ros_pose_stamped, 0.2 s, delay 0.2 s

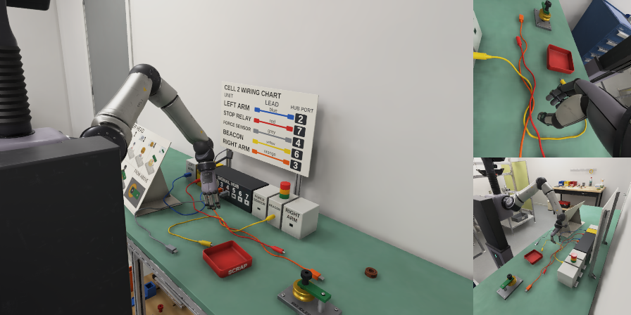R 112 -553 90, 2 -36 -93, -70 66 -27, 26, tips 12 20 105, 18 58 105, 3 59 106, -11 59 102. Base. Camera -633 87 585, 68 -66 -32, -68 -73 4
pose: {position: {x: 0.1116, y: -0.5527, z: 0.0896}, orientation: {x: 0.375, y: -0.909, z: 0.171, w: 0.060}}
gripper: {position: 0.0260}
thumb: {thumb_x: 0.0123, thumb_y: 0.0203, thumb_z: 0.1047}
index: {index_x: 0.0178, index_y: 0.0584, index_z: 0.1055}
middle: {middle_x: 0.0028, middle_y: 0.0592, middle_z: 0.1058}
ring: {ring_x: -0.0107, ring_y: 0.0592, ring_z: 0.1021}
base: {forward: 0.0000, left: 0.0000, turn_left: 0.000}

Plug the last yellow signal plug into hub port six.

pose: {position: {x: 0.0740, y: -0.4658, z: 0.0840}, orientation: {x: 0.278, y: -0.957, z: 0.059, w: 0.051}}
gripper: {position: 0.0257}
thumb: {thumb_x: 0.0125, thumb_y: 0.0202, thumb_z: 0.1047}
index: {index_x: 0.0178, index_y: 0.0585, index_z: 0.1054}
middle: {middle_x: 0.0029, middle_y: 0.0593, middle_z: 0.1057}
ring: {ring_x: -0.0106, ring_y: 0.0596, ring_z: 0.1021}
base: {forward: 0.0002, left: 0.0001, turn_left: 0.000}
